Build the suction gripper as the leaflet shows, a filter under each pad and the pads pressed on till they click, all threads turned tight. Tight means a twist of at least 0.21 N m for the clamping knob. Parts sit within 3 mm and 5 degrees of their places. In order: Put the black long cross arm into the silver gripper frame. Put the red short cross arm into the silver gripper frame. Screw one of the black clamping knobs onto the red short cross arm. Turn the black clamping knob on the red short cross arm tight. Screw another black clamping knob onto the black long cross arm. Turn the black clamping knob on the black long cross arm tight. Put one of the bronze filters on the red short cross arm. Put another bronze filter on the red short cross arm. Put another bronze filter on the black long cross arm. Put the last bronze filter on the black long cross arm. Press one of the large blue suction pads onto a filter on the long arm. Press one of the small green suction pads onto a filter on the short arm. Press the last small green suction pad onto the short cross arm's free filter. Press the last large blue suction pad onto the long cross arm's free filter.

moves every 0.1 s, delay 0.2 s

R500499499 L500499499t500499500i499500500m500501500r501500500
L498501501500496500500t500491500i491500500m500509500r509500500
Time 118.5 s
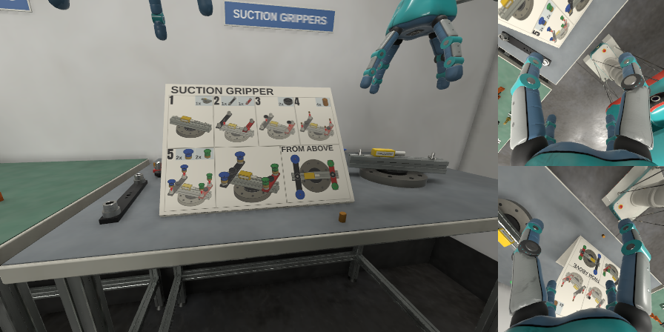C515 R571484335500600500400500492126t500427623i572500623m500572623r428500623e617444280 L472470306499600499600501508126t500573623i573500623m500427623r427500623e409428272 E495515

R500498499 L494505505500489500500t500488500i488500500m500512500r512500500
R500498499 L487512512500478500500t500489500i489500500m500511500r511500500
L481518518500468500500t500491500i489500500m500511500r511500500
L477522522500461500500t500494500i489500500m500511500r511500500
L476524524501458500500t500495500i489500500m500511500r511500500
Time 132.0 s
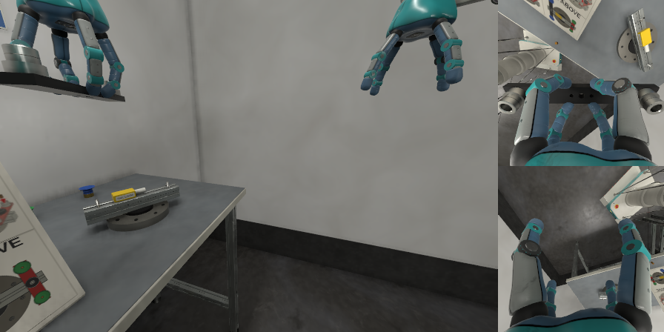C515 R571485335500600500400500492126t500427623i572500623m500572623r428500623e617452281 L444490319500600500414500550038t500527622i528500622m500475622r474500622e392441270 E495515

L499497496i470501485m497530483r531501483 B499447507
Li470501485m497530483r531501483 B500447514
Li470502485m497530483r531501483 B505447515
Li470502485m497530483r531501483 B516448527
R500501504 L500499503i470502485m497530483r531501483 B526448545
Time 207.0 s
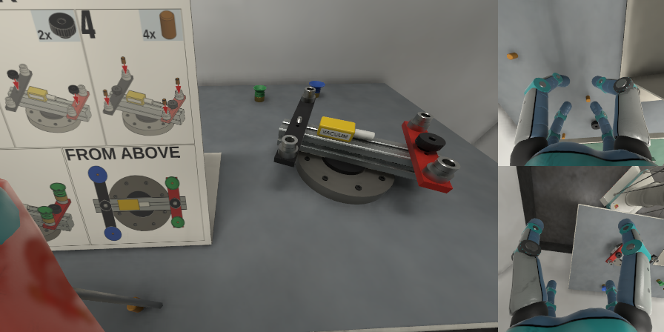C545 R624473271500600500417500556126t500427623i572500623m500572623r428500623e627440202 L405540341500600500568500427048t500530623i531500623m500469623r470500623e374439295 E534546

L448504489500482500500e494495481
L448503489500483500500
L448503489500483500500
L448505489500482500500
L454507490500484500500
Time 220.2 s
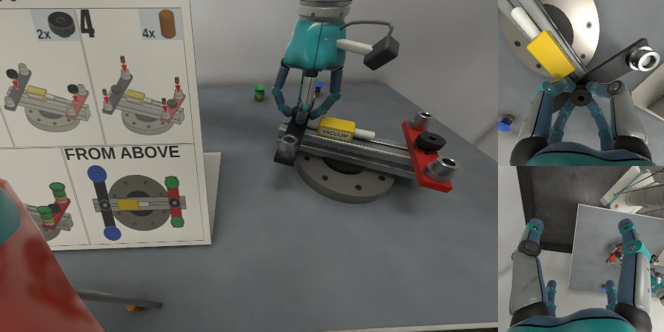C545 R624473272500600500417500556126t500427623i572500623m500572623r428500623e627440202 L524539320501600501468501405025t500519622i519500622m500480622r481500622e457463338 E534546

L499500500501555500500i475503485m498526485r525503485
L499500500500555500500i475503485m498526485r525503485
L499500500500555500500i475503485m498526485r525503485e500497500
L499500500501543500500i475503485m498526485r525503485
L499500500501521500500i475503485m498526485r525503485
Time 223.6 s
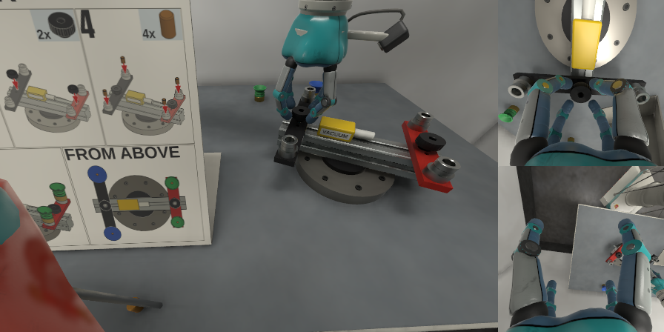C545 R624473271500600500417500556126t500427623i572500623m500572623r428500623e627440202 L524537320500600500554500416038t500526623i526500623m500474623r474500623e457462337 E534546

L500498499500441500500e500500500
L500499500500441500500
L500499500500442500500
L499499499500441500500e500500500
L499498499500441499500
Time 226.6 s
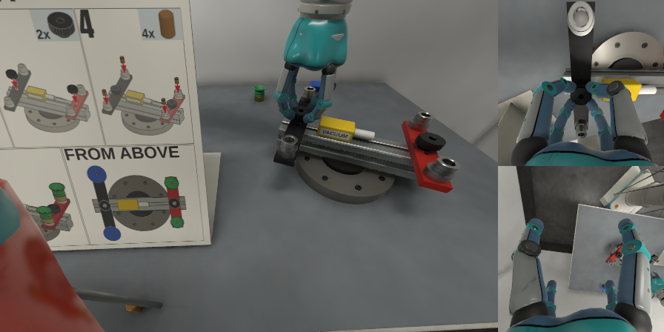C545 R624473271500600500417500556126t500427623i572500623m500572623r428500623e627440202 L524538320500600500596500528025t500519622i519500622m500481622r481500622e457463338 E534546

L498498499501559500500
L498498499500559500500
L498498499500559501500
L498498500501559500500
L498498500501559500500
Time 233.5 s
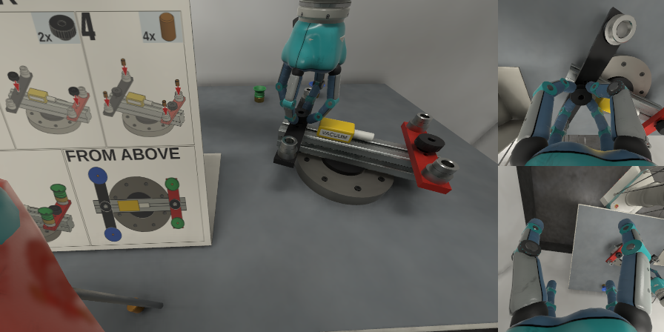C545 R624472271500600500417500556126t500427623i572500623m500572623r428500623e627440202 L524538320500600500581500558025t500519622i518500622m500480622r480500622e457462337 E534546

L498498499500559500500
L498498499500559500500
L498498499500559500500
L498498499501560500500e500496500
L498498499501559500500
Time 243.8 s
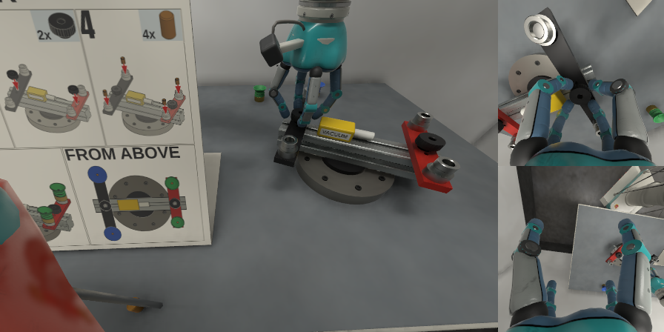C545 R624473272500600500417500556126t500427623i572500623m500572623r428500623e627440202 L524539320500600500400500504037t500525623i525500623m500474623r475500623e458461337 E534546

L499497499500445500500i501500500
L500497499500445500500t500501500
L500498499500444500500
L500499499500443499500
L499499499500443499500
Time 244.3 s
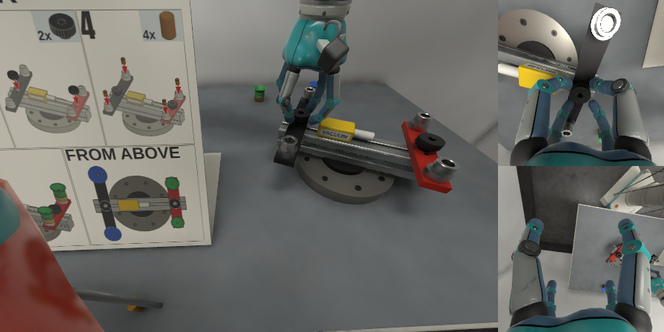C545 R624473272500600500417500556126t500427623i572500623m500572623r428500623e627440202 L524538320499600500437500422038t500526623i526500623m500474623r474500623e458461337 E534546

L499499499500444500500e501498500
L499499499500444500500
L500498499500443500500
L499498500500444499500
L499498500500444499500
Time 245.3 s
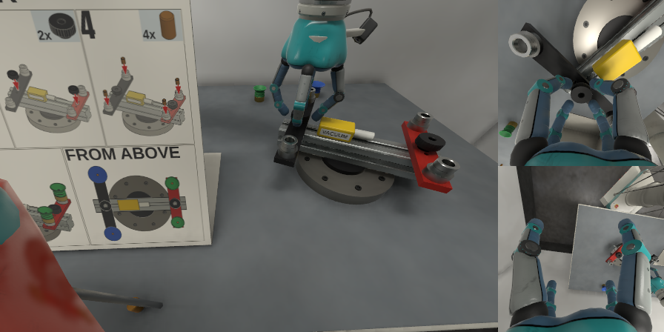C545 R624473271500600500417500556126t500427623i572500623m500572623r428500623e627440202 L524538320500600500599500485038t500526623i526500623m500474623r474500623e458461337 E534546

L499499499500443500500
L500499499500443500500
L500499499500444500500
L499499499500444500500e500500500
L499499499500444500500t500496500i495500500m500504500r505500500
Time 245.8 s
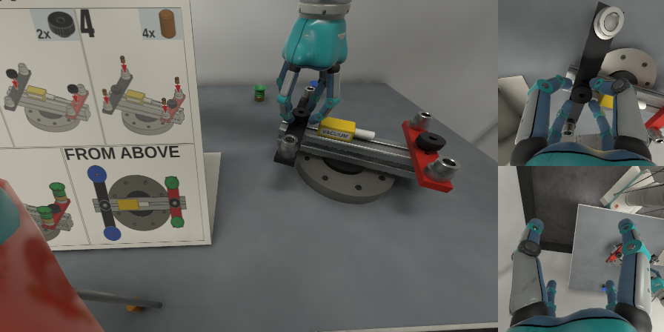C545 R624473272500600500417500556126t500427623i572500623m500572623r428500623e627440202 L524538320500600500562500578038t500526623i526500623m500474623r474500623e457462338 E534546

L500499500500444500500
L500500499500457500500t500496500m500504500r505500500
L500500499500478499500t500496500i495500500m500504500r506500500
Lt500496500i496500500m500504500r501500499
Lt500498499i496500498m500504499r505500498
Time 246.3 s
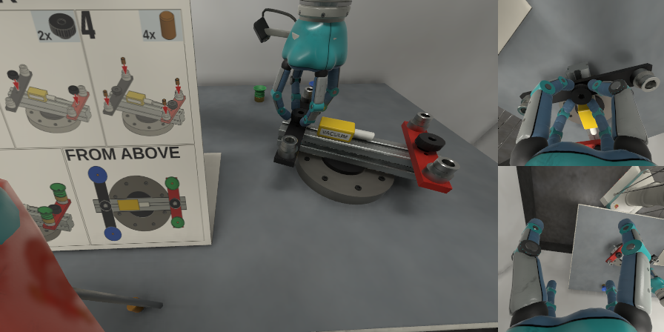C545 R624473272500600500417500556126t500427623i572500623m500572623r428500623e627440202 L524539320500600500478500598031t500522623i522500623m500478623r478500624e457463338 E534546

L499499500500513501500t500491496i486500494m500513494r515500493
L499499500500536501500t500486493i479500489m500520489r523500488e501495500
L499499499500553500500i481500490m500519490r522500489
L499498499500559500500t500488494
L499498499501560500500r520500490
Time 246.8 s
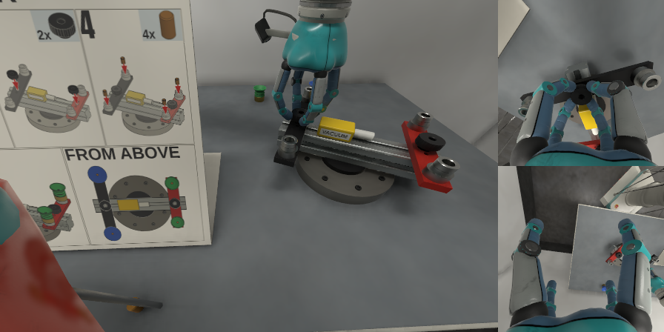C545 R624472271500600500417500556126t500427623i572500623m500572623r428500623e627440202 L524538320500600500510500599026t500520622i519500622m500480622r480500623e458462337 E534546

L499498499501560500500
L499498499500560500500
L499498499500560500500t500487493i481500489m500519490r522500488
L499498499500559500500t500488494i482500491m500518491r520500490e500496500
L499498499500559500500t500486493i479500489m500520490r523500488
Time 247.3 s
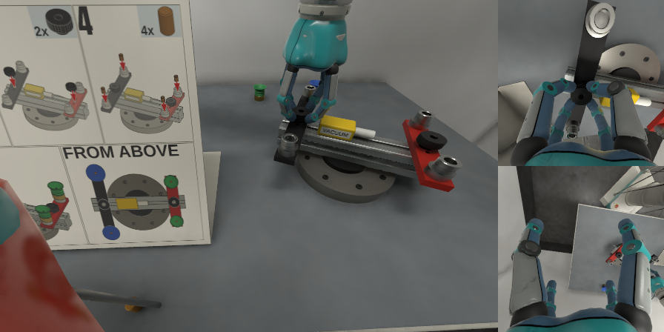C545 R624472272500600500417500556126t500427623i572500623m500572623r428500623e626440202 L524538320500600500594500535026t500520622i519500622m500481622r480500623e457462337 E534546

L499498499500560500500t500484492i477500487m500523488r525500486
L499498499501560500500t500482490i474500484m500525485r527500483
L499498499501560500500r527500484
L499498499500560500500
L499498499500559500500e500497500
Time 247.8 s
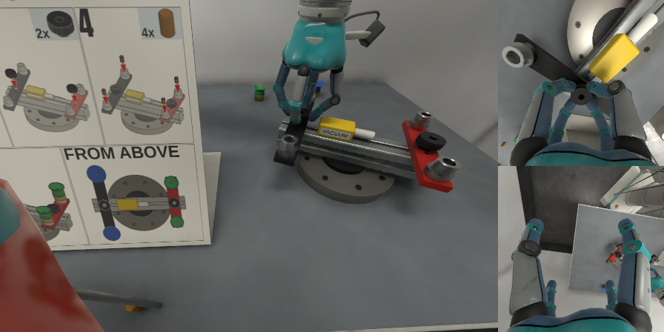C545 R624473271500600500417500556126t500427623i572500623m500572623r428500623e627440202 L524539320500600500574500433025t500520622i519500622m500481622r481500622e458462337 E534546

L498498499500560500500
L498498499501559500500
L498498499501559500500
L498498499500559500500
L499498499500560501500
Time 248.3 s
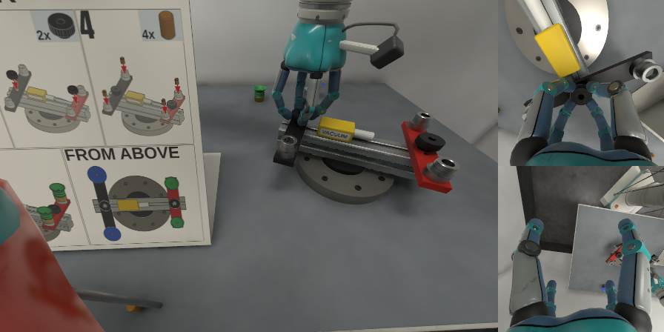C545 R624473271500600500417500556126t500427623i572500623m500572623r428500623e627440202 L524539320500600500474500403025t500519622i519500622m500481622r481500622e458461337 E534546

L499498499501561501500
L499498499501561500500e501497500
L499498499500548500500
L499498499500525500500t500484491i472500482m500526484r525500485
hold
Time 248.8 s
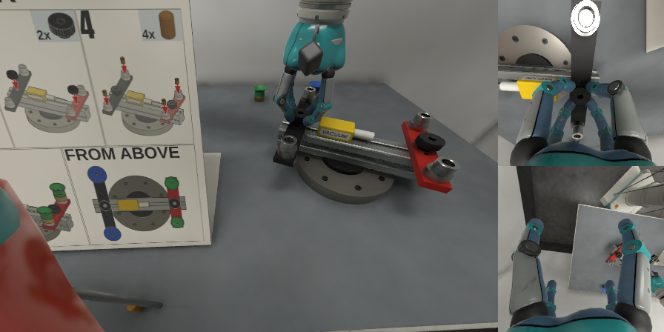C545 R624473271500600500417500556126t500427623i572500623m500572623r428500623e627440202 L524539320500600500406500467025t500519622i520500623m500480622r482500622e458461337 E534546

L499498499500502500500
hold
Li473500483
Lt500492496i485500493m500514493r513500494
Lt500499500i499500500m500501500r501500500
Lt500502500i501500500m500499500r499500500
L499499499t500503500i502500500m500498500r498500500
Lt500503500i503500500m500497500r497500500
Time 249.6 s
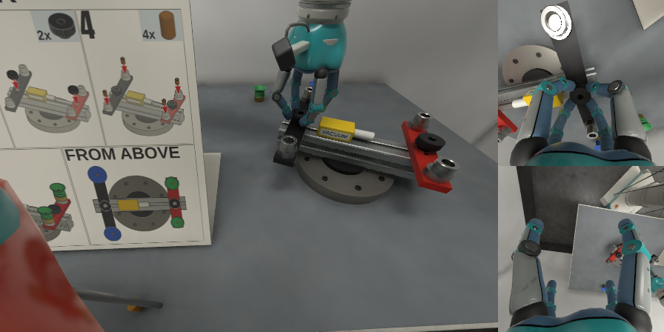C545 R624473271500600500417500556126t500427623i572500623m500572623r428500623e627440202 L524539320500600500401500487028t500520622i521500623m500478623r480500623e458461337 E534546

hold
Lt500501500
Lt500501500i502500500m500498500r497500500
Lt500502501i502500500r497500500
Lt500503501i502500500m500498500r497500500
Lt500503501
hold
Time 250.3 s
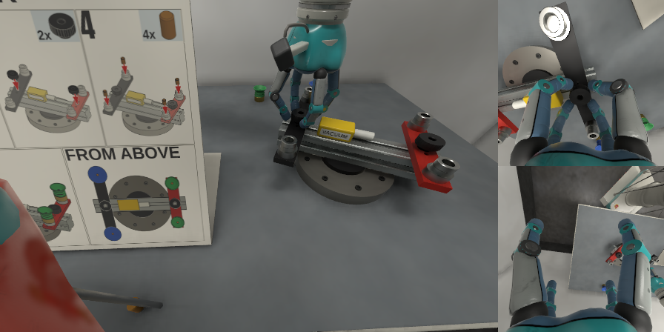C545 R624473272500600500417500556126t500427623i572500623m500572623r428500623e627440202 L524539320500600500401500488035t500523622i525500623m500475623r476500623e458461337 E534546

Lr499500500
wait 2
L498486501500499500500
L495474505500496500500t500496500i496500500m500503500r504500500
L484474516500488500500t500495500m500504500
L472483528500479500500i495500500r504500500
L464493536500473500500t500499500i499500500m500501500r501500500
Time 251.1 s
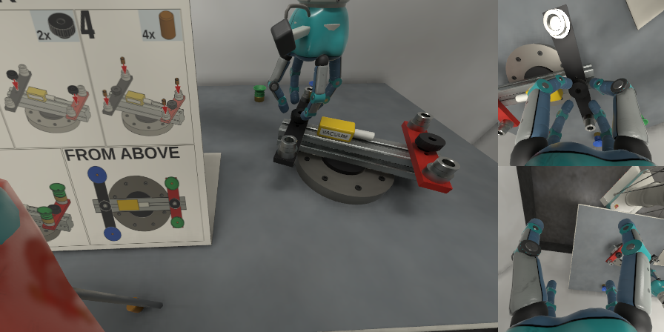C545 R624473272500600500417500556126t500427623i572500623m500572623r428500623e627440202 L523534321500600500401500486038t500526623i526500623m500474623r474500623e456458338 E534546

L462502537500472500500t500495498i492500497m500508497r508500497
L461506536500473500500t500499500i499500500m500502500r502500500e463499500
L460507535500474500500t500495499i493500498m500506498r506500498e465498498
L458507532500475500500t500491496i488500495m500512495r512500495
L455507530500476500500t500501501i502500501m500499501r498500501
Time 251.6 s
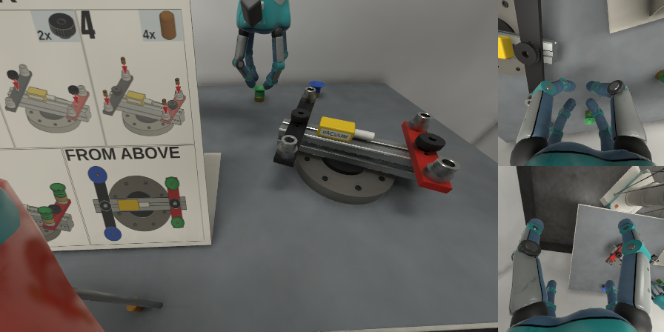C545 R624473272500600500417500556126t500427623i572500623m500572623r428500623e627440202 L506532339500600500418500443025t500519622i519500622m500481621r481500622e437455339 E534546

L453506527500478500500r496500502
L452506525501480500500
L450506522501482500500t500503501
L450506520500483500500
L449505518500483500500
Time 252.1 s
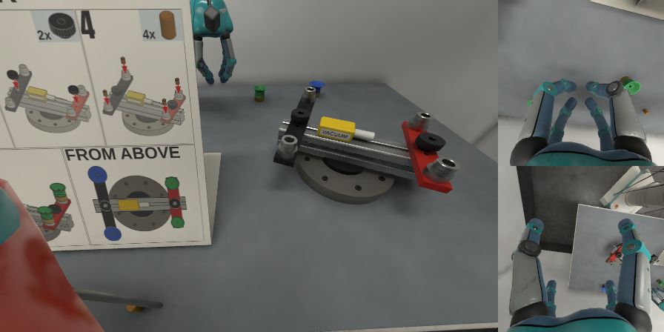C545 R624473271500600500417500556126t500427623i572500623m500572623r428500623e627440202 L479537357500600500452500412026t500520623i520500623m500481622r481500623e413455335 E534546

L449505518500484500500e474495487
L449506518500484500500
L450505518500484500500
L449506517500484500500
L449506518500484500500
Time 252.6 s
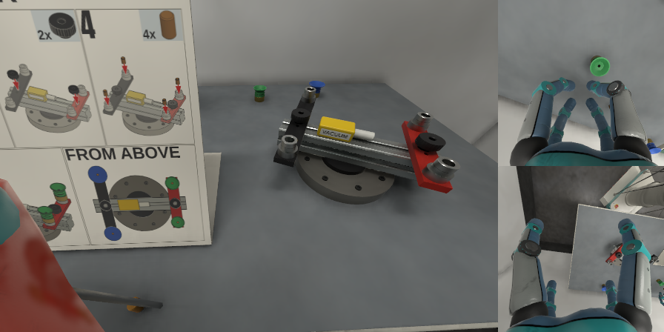C545 R624473271500600500417500556126t500427623i572500623m500572623r428500623e627440202 L452540367500600500481500402027t500520623i521500623m500480623r480500623e399454328 E534546

L450506517500485500500
L454508516501486500500
L468513511501490501500
L484516505500495501500
L495511502
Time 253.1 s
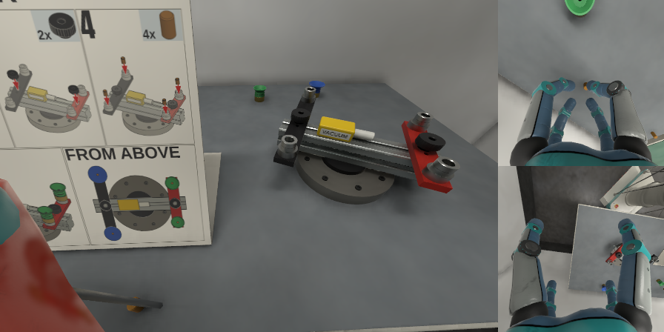C545 R624473272500600500417500556126t500427623i572500623m500572623r428500623e627440202 L427545377500600500509500400027t500520623i521500623m500480623r480500623e393455323 E534546

L498504500
hold
hold
hold
hold
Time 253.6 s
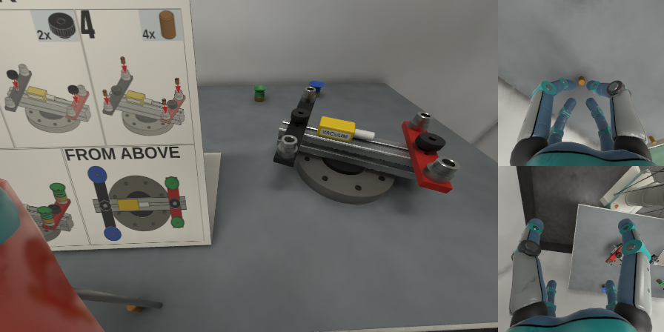C545 R624473271500600500417500556126t500427623i572500623m500572623r428500623e627440202 L424549377500600500511500401027t500520623i521500623m500480623r480500623e393457324 E534546

hold
L500506499
L500514499
L499518498
L499517499e506505504
L499513499
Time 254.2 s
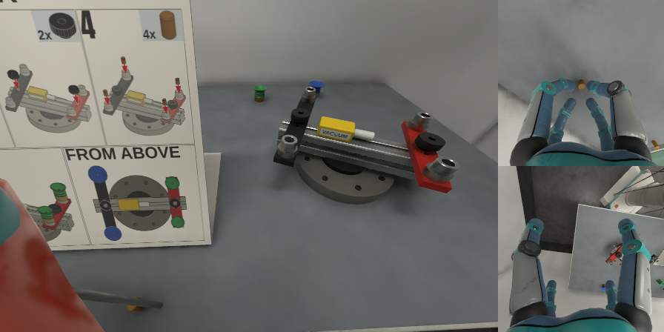C545 R624473272500600500417500556126t500427623i572500623m500572623r428500623e627440202 L424554377500600500511500401027t500520623i521500623m500480623r480500623e395459325 E534546

L500508500
L500505499
hold
hold
L499498499t500496500i496500500m500503500r503500500
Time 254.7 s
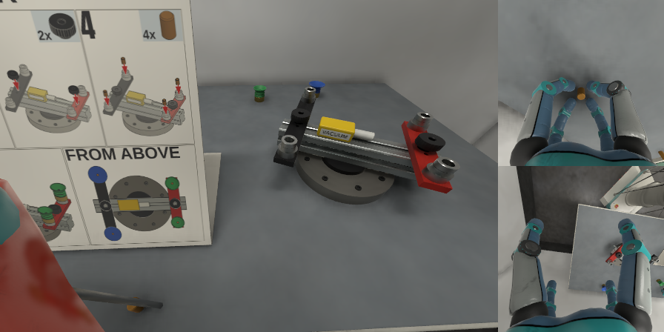C545 R624473271500600500417500556126t500427623i572500623m500572623r428500623e627440202 L424560377500600500511500401027t500520623i521500623m500480623r480500623e397461327 E534546

Lt500495500m500504500r504500500
Lt500495500i495500500
Lt500495500i495500500m500504500r504500500
Lt500495500i495500500m500504500r504500500
Lt500495500i495500500m500504500r504500500
Lt500495500i495500500m500504500r504500500
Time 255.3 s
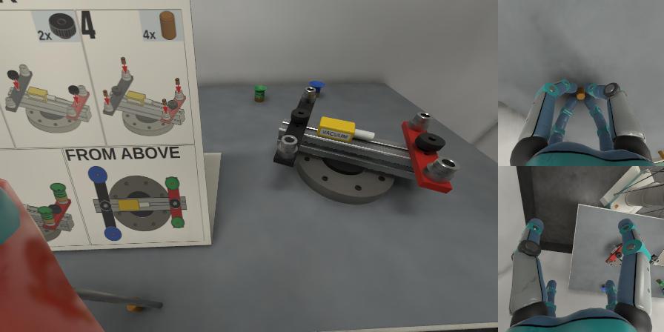C545 R624473271500600500417500556126t500427623i572500623m500572623r428500623e627440202 L424559377500600500511500401017t500514623i516500623m500484623r484500623e396461327 E534546

Li495500500m500505500r505500500
Lt500499500m500505500
Lt500496498i495500497m500505498r504500498
Lt500493495i490500494m500509494r508500495
Lt500493496i492500495m500508495r506500496
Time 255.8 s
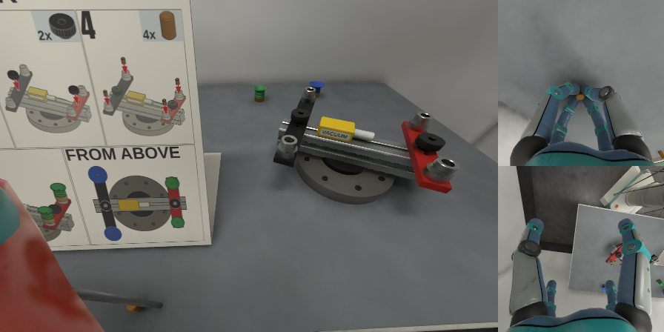C545 R624473271500600500417500556126t500427623i572500623m500572623r428500623e627440202 L424559377500600500511500401009t500511624i511500624m500488624r489500624e396461327 E534546

Lr506500496
Li492500496m500508496
hold
hold
L500486500
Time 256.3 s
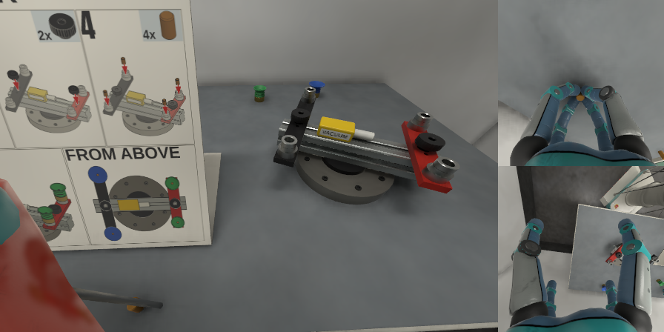C545 R624473271500600500417500556126t500427623i572500623m500572623r428500623e627440202 L424559377500600500511500401008t500509623i510500623m500488623r489500622e396461327 E534546

L502473499
L512464494
L523462489
L536470485
L545483482
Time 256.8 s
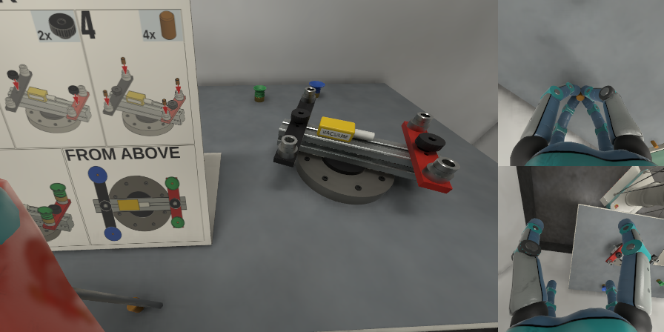C545 R624473271500600500417500556126t500427623i572500623m500572623r428500623e627440202 L428548376500600500511500401008t500509623i510500623m500488623r489500622e394455324 E534546

L550491480
L551492479500500499500
L550492479
L549492480e525500514
L550492480e530498515
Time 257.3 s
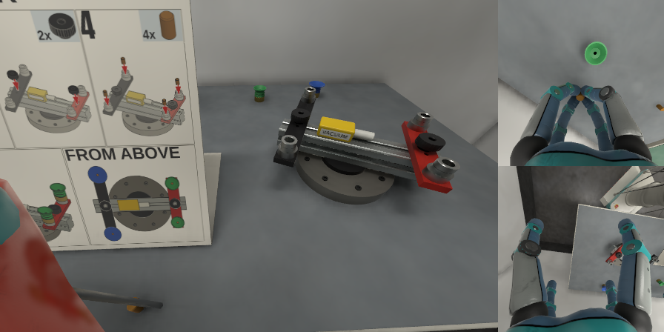C545 R624473272500600500417500556126t500427623i572500623m500572623r428500623e627440202 L452541366500600500511500401008t500509623i510500623m500488623r489500622e401454328 E534546

L550492479e530501514
L550492479e531502513
L549491479
L549492479
L551492479m500509495r505500498
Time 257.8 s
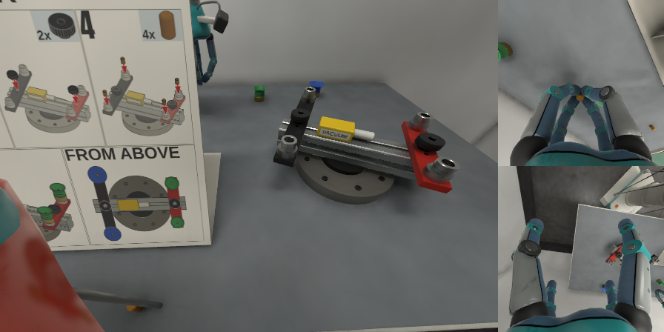C545 R624473272500600500417500556126t500427623i572500623m500572623r428500623e627440202 L477537356500600500511500401008t500509623i510500623m500488623r489500622e414454334 E534546

L550492480
L549491480
L550491479
L550491479e547499499
L550492479
